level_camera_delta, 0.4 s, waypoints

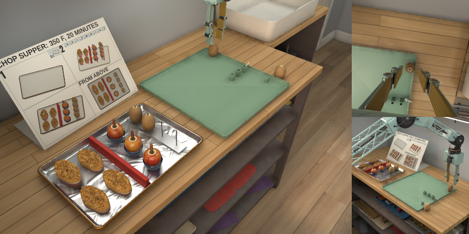R 164 626 1282, 0 100 0, 70 0 71, 58. Camera 728, -1 65 76, 100 1 0

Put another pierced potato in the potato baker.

R499550500
